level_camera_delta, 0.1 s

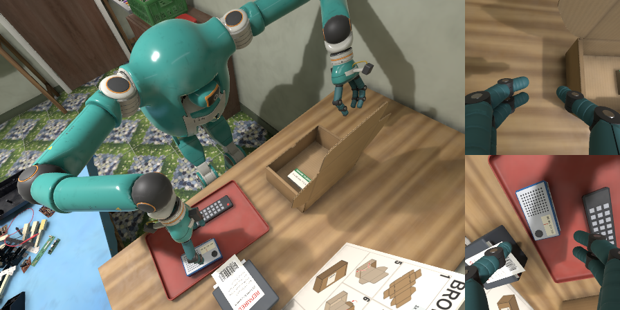R -182 590 155, 11 99 -13, -19 15 97, 80, tips 0 -49 146, 12 48 147, -12 48 147. L 294 564 542, 25 86 -44, -81 -6 -58, 35, tips 0 27 146, 12 -25 146, -12 -25 147. Base. Camera 1523, -13 81 57, 99 16 0

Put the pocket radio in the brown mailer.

R471530476511477504501t500500500i500500500m500500500 L500500500500500500501t500500500i500500500m500500500 B500500500
